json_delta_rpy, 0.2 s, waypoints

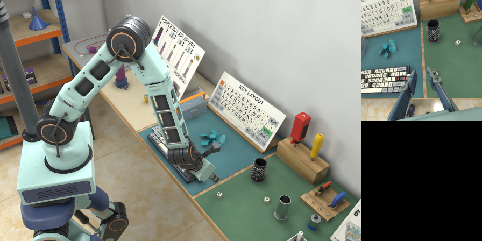R 491 -71 867, 45 33 -83, 52 -85 -6, 32. Base. Camera 198 -864 1838, 17 74 -65, 97 -22 0

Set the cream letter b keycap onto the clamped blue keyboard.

{"arm": {"position": {"x": 21.5, "y": -40.8, "z": -15.0}, "rotation": {"roll": 1.5, "pitch": -8.9, "yaw": 18.2}}}
